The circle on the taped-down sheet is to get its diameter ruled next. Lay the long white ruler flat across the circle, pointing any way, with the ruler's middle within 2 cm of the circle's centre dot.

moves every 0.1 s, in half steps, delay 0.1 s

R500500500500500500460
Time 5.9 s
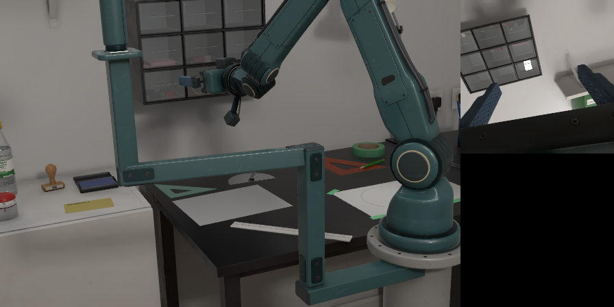C516 R478555613449507585414501448110

R506512501493500503460
R517532503483500508460
R534558506469502516460
R547582508456504522477
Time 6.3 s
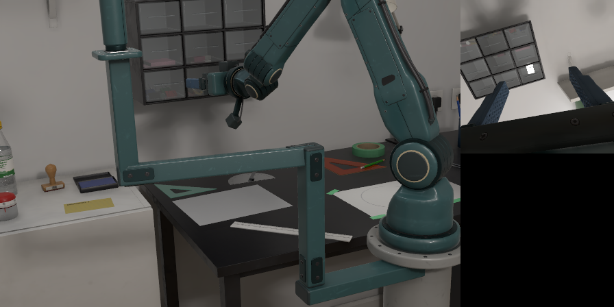C516 R480559614448511585414494449076

R556598511446506528500
R559608510439508531500
R560610509438512532500
R561610507438516532500
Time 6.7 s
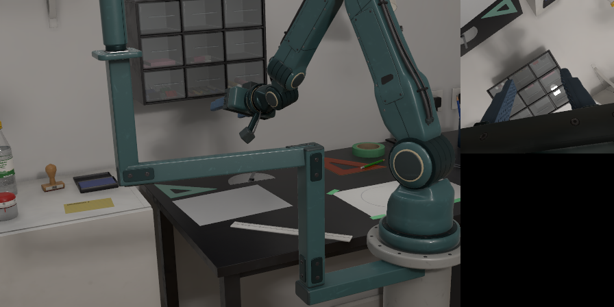C516 R493581616448535578417456465064

R559606508438522532500
R557604507436524531500
R552598506439528531500
R551596505441530532500
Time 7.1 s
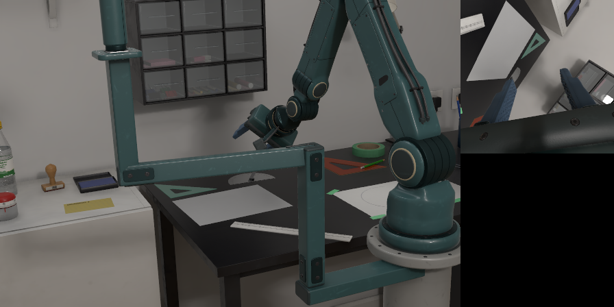C516 R503600618449553568426433497064

R548592506442534530500
R546586505443536528500
R542582504446538528500
R538580502446540528500
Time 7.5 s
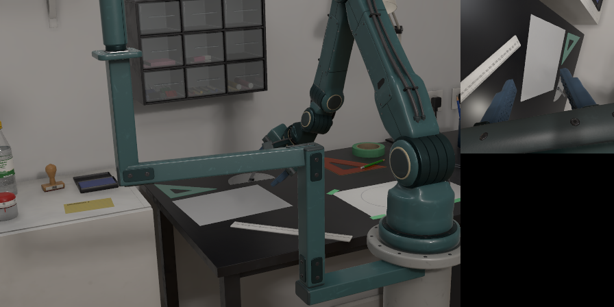C516 R513618619452568555446427542064

R533572504448542527500
R531568503448544527500
R528564501449546525500
R523558500449548525500
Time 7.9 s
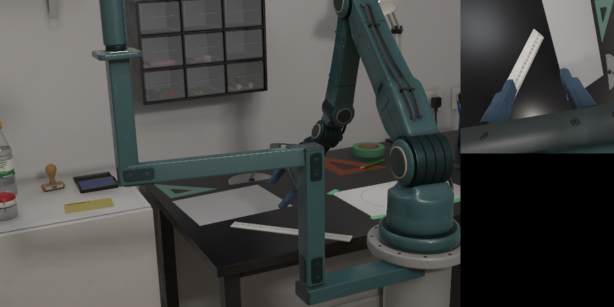C516 R519633620452577543477442578064

R517554499449548525500
R514548499450548524500
R511540497453546523500
R507534497456542522500
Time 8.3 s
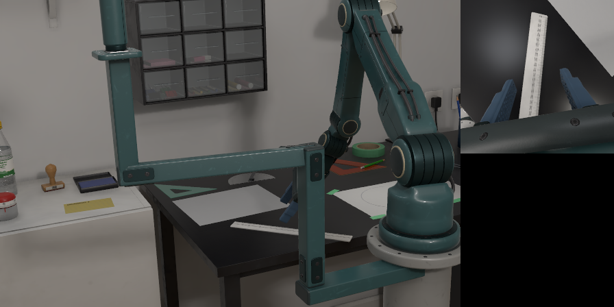C516 R523643619451582531514473595064

R504526498463534518500
R501518498471526513500
R500508500481516507500
R501504498
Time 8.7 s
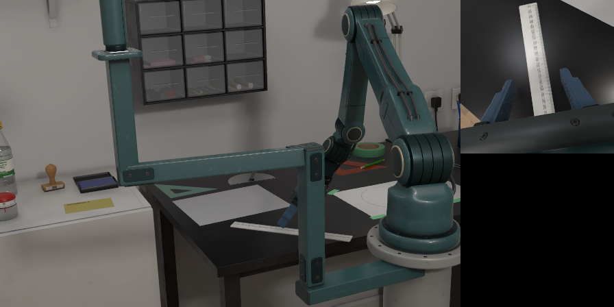C516 R523648619448582522537498593064

hold
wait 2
R500502500
R499508502
R501512503
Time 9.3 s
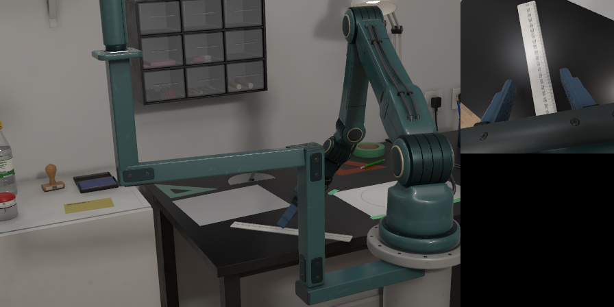C516 R523648619448583521538500593064

R501512503
R503512502
R503512502
R501512503502502501500
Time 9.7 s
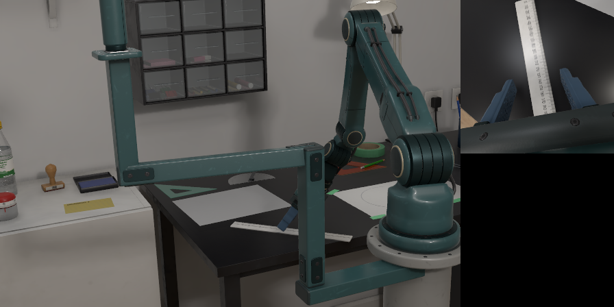C516 R524650619448583521538500593064

R501512503
R500510500
R500510500
R500508500
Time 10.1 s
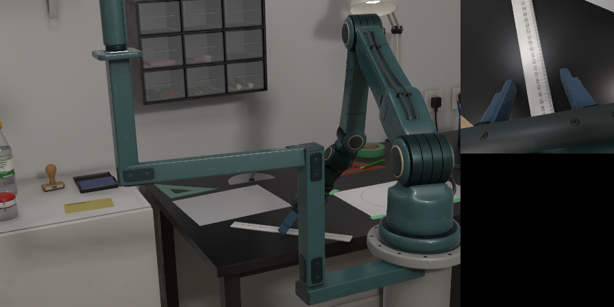C516 R524653620447582522539500592064

R500508500
R500508500
R500508500
R500500500
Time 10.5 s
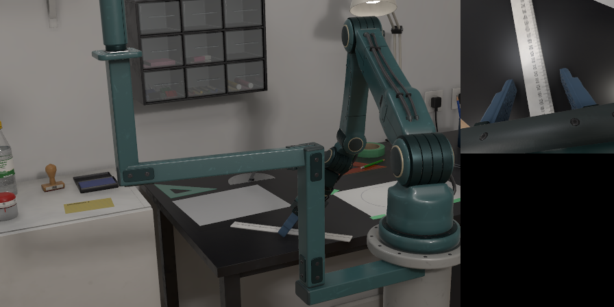C516 R524654620447582522539500592064

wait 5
R500500500500500500460
R500500500500500500460
R500500500500500500460
hold
hold
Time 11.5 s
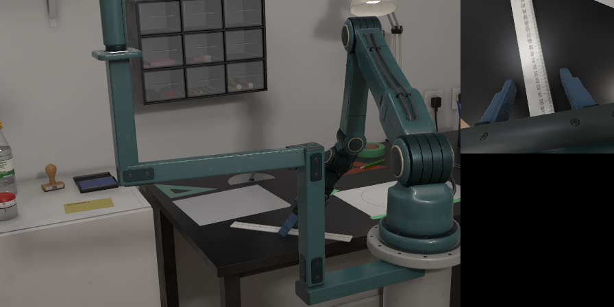C516 R524654620447582522539500592047

R500500500500500500460
R500500500500500500490
R500500500500500500490
R500498500500500500490
R500490500
R500476500
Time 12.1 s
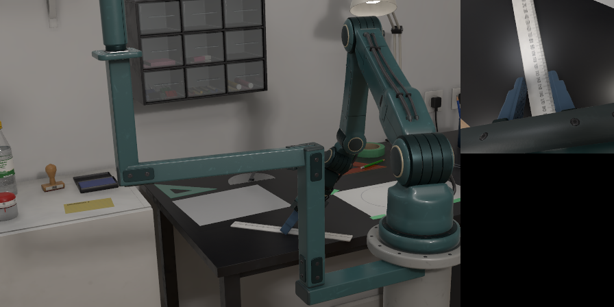C516 R524654620448582522539500592033

R500462500
R500456500
R500456500
R500464500
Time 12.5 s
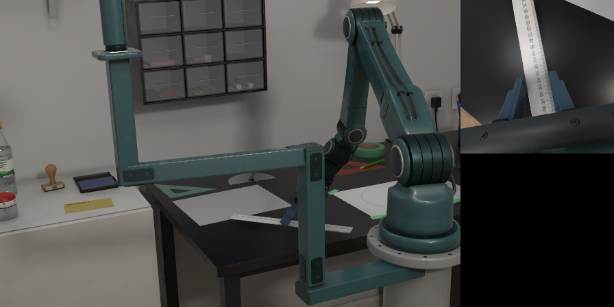C516 R524648620448582522539500592033

R500480500
hold
hold
R514498511500504500500
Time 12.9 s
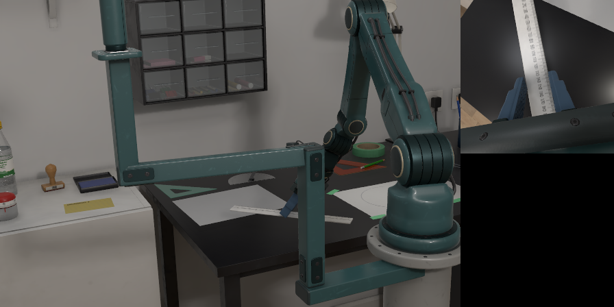C516 R524643620448582522539500592033

R534496525500510500500
R557492542500518500500
R573492554500526500500
R585490564500534500500
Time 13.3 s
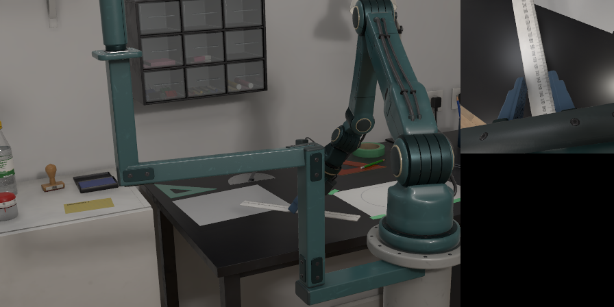C516 R532642626450582527546500589033

R591490570501540498500
R591490570501542498500
R589492566500542500500
R586494562500542500500
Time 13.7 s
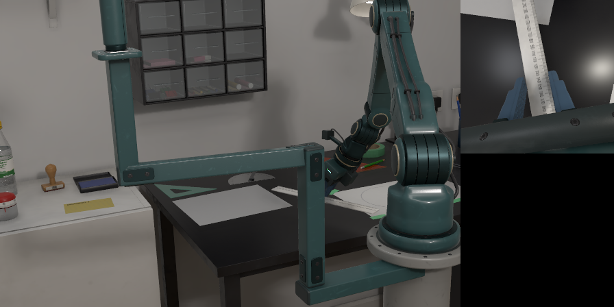C516 R549640639459582539568500573033

R586494562501542498500
R583494560501542498500
R584496558500542500500
R586498559500542500500
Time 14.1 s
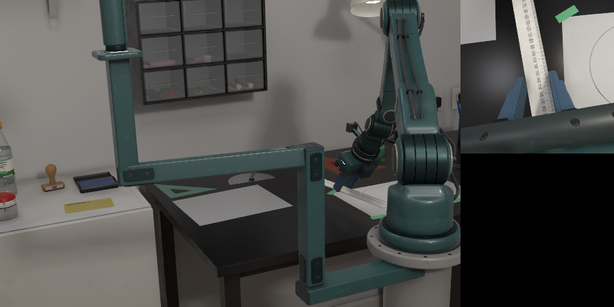C516 R566639652472582549586500550033

R587498560500542500500
R587500560501542498500
R591504563501542498500
R592512564500542500500
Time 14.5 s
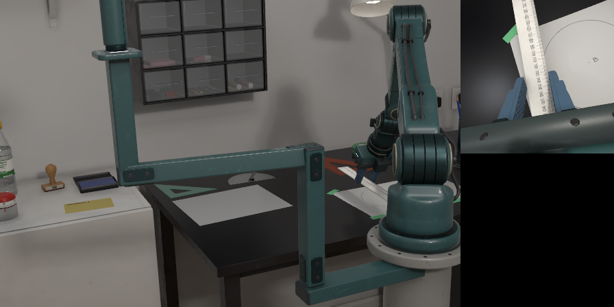C516 R584639664487582555597500523033

R592524564500540500500
R578542553501534498500
R557556537501528498500
R532558520
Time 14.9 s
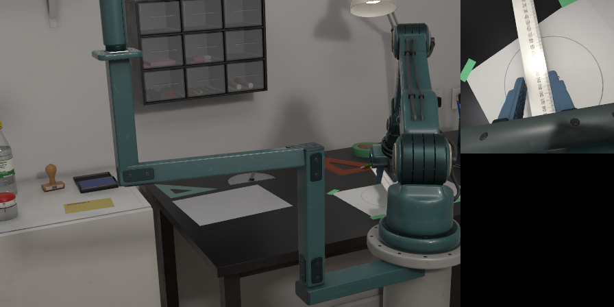C516 R601645676502582557600499497033

R512546507502506501500
R502532501
R498518499
hold
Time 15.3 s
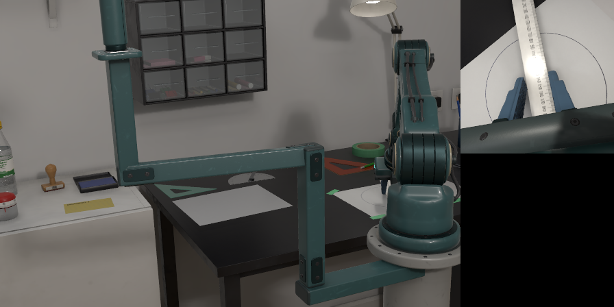C516 R604653678505582557600500492033

R500502500
hold
hold
R500502500498500499531
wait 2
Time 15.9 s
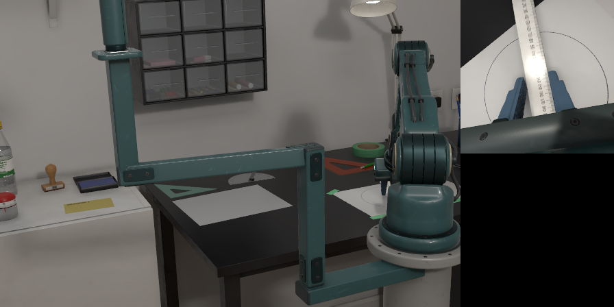C516 R603654678505582557600500492033

hold
hold
hold
R498494499
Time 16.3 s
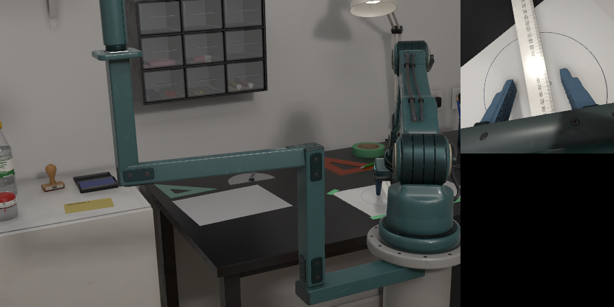C516 R604654678505582557600499492063

R497478498
R499458494
R499440486
R499430471
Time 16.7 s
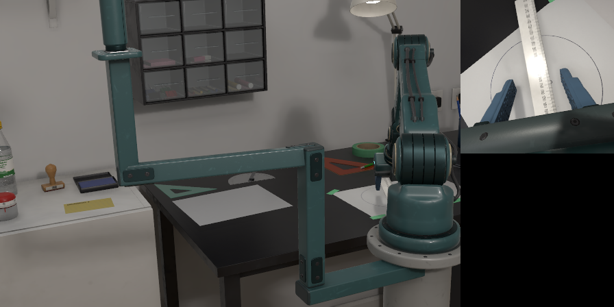C516 R603648677505582556600499492064

R497422456
R496430449
R496446453
R497470467
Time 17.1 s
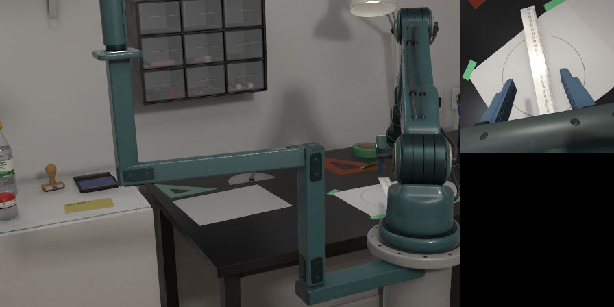C516 R603634668505582557600499492064

hold
R499498497
hold
R500500500
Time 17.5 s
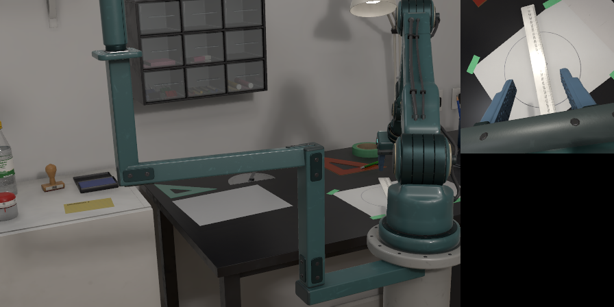C516 R602631665505582557600499492064

hold
hold
hold
hold
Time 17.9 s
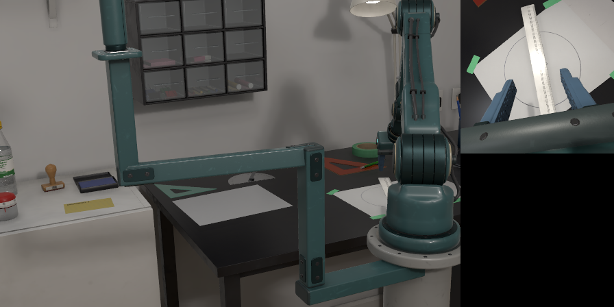C516 R602631665505582556600499492064

hold
hold
hold
hold
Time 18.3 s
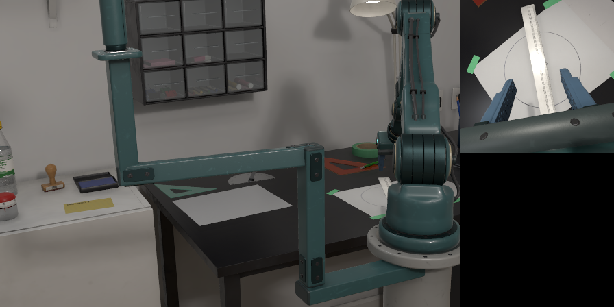C516 R602631665505582556600499492064

done
